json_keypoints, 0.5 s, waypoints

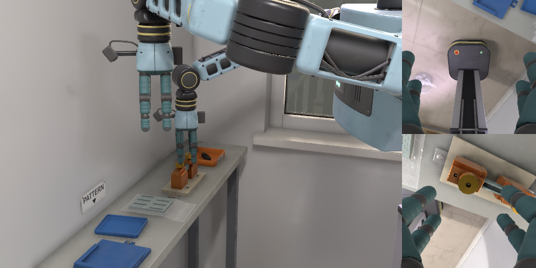R 405 -472 110, 0 0 -100, 1 -100 0, 68, tips 18 -43 131, 19 42 131, -19 42 131, -19 -42 131. L 485 1 359, 0 0 -100, 0 -100 0, 112, tips 19 66 131, 19 -66 131, -19 -66 131, -19 66 131. Base. Camera 478 938 618, -8 -95 -30, -100 8 1
{"right": {"points": [405.6, -471.5, 229.6, 405.1, -428.0, 109.4, 405.7, -516.2, 109.8], "thumb": [18.4, -42.5, 131.0], "index": [18.6, 41.9, 131.3], "middle": [-18.6, 41.7, 131.0], "ring": [-18.6, -42.3, 131.0]}, "left": {"points": [485.1, 1.1, 479.4, 484.9, -64.6, 359.3, 484.8, 67.1, 359.5], "thumb": [18.6, 66.1, 131.0], "index": [18.6, -66.1, 131.0], "middle": [-18.6, -66.1, 131.0], "ring": [-18.6, 66.1, 131.0]}, "base": [0.0, 0.0, 0.000]}

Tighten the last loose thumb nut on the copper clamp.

{"right": {"points": [354.5, -449.3, 302.1, 353.7, -405.0, 181.9, 354.5, -494.5, 182.2], "thumb": [18.5, -42.8, 130.8], "index": [18.6, 42.8, 131.2], "middle": [-18.6, 42.7, 130.9], "ring": [-18.6, -43.0, 130.8]}, "left": {"points": [484.9, 1.1, 479.6, 484.6, -64.6, 359.5, 484.6, 67.1, 359.7]}, "base": [-0.1, 0.4, 0.000]}
